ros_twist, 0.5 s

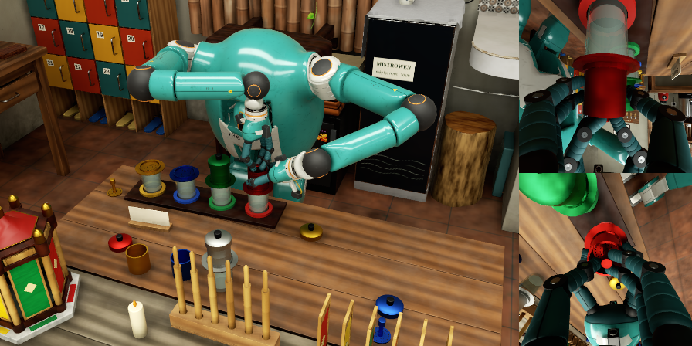R 371 108 926, 1 0 -100, -88 48 -1, 6, tips 0 -14 146, 12 11 147, -12 7 147. L 371 111 887, -35 -77 -54, 91 -42 2, 49, tips 0 33 145, 12 -33 146, -12 -32 147. Base. Camera 1580 525 1723, -80 -27 -54, -31 95 -2

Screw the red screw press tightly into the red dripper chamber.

right_twist: {linear: {x: 0.000, y: 0.000, z: 0.004}, angular: {x: 0.00, y: 0.00, z: 0.00}}
right_gripper: {position: 0.020}
right_thumb: {thumb_x: 0.000, thumb_y: -0.010, thumb_z: 0.001}
right_index: {index_x: 0.000, index_y: 0.012, index_z: 0.001}
right_middle: {middle_x: 0.000, middle_y: 0.025, middle_z: 0.001}
left_twist: {linear: {x: 0.000, y: 0.001, z: -0.003}, angular: {x: 0.00, y: 0.00, z: 0.00}}
left_gripper: {position: 0.034}
left_thumb: {thumb_x: 0.000, thumb_y: 0.000, thumb_z: 0.000}
left_index: {index_x: 0.000, index_y: 0.003, index_z: -0.002}
left_middle: {middle_x: 0.000, middle_y: 0.002, middle_z: 0.000}
cmd_vel: {linear: {x: 0.000, y: 0.000}, angular: {z: 0.000}}
